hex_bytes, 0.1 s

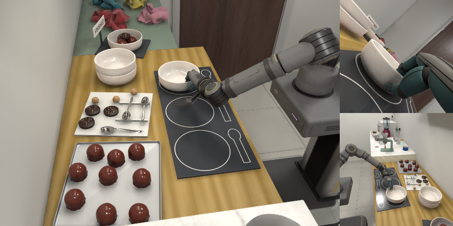R 74 657 954, -19 81 56, -26 -59 76, 2, tips 13 28 104, 18 41 104, 4 43 106. Base. Camera 697, 0 64 77, 100 0 0

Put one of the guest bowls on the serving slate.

7FE7FE807800800800FFF7C976183080F84F81F7FF827818800800800
